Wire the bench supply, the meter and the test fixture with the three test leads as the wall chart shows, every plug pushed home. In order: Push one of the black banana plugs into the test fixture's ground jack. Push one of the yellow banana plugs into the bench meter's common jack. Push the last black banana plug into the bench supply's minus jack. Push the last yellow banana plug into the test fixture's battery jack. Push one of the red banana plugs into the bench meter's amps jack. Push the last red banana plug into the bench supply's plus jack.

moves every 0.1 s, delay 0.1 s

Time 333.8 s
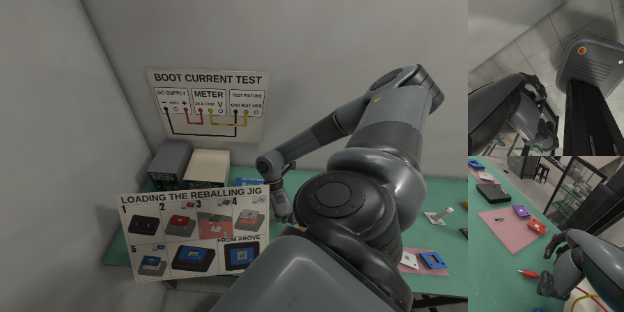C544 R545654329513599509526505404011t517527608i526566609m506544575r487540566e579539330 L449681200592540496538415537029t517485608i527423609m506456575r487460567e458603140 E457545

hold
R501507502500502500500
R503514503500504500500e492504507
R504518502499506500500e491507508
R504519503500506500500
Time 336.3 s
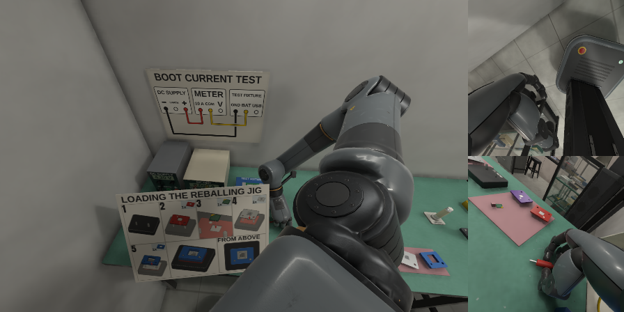C544 R547668331514599507517504402003t517532607i525559609m506544575r487540566e573546336 L449681200592540496538415537029t517485608i527423609m506456575r487460567e458603141 E457545

Rt500500499i500499499
Rt501502498i500497498m500500498r500500499
R500500501t501506497i500494497m500500497r500500497
R500497502t501507498m500500497
R500493501m500500497r500500497
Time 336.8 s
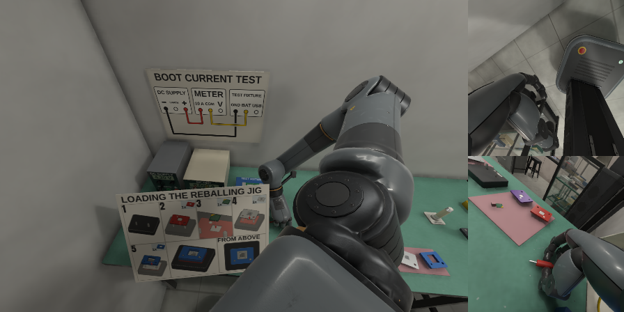C544 R547668331513599507517505402000t517533607i525556608m506544573r487540565e573546336 L449681200592540496538415537029t517485608i527423609m506456575r487460567e458603140 E457545

R500490500t501504499i500496498m500500497r500500497
R500485499t501502499i500497499m500500497r500500497
R500482499m500500497r500500497
R499487500t501503499m500500497r500501498
hold
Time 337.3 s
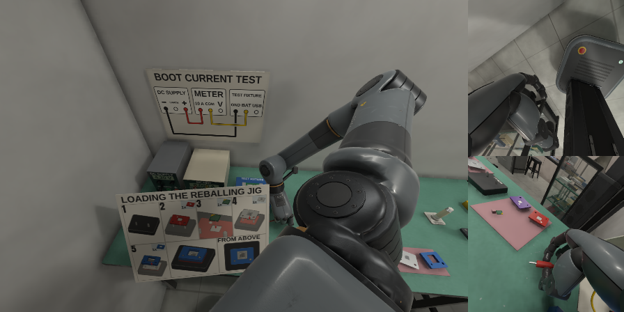C544 R547661331513599507517505402000t517533607i525556609m506544568r487540560e576542333 L449681200592540496538415537029t517485608i527423609m506456575r487460567e458603140 E457545

hold
hold
R498486506499497501500
R495472512499494502500
R491461516499491503500
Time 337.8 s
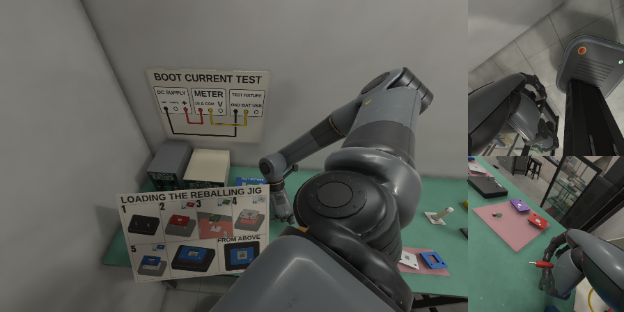C544 R546657332513599507519504402000t517534607i525556609m506544566r487541559e577540331 L449681200592540496538415537029t517485608i527423609m506456575r487460567e458602140 E457545

R489456518499489504500t501504499i500496498m500501500r500501499
R486454519499488505500t501505499i500495498m500501499
R482455520500488505500t501506498i500494497m500501498r500501498
R475458519500489505500
R468462517500489505500t502507497i500493496
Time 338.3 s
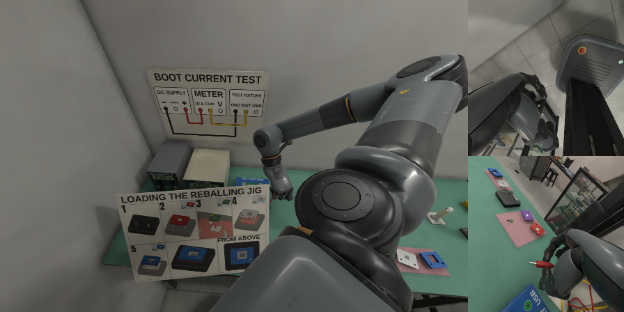C544 R539634342502600508538506408000t517534607i525556609m506545565r487542558e583533325 L449681200592540496538415537029t517485608i527423609m506456575r487460567e458603140 E457545

R461469513501490505500t502507497m500500499
R455475509500490505500
R451482505499490504500t502506498i500495497r500500499
R449489501499490504500t502503499i500497499e467503525
R447496499498491503500t501503499r500500501e461503526
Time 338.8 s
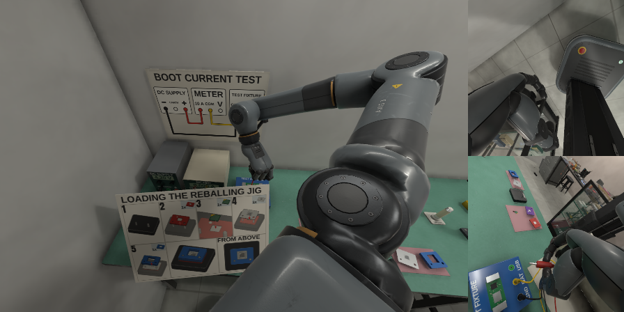C544 R517618347492599507554510417000t516534607i525556609m506545564r486542557e575533332 L449681200592540496539415537029t517485608i527423609m506456575r487460567e458603140 E457545

R447501498498492502500m500500501
R447507497498493501500m500500502
R448511496498493500500i500496497
R450515495498493499500t502505498i500495497m500499500
R450518494499493499500m500500499r500500499
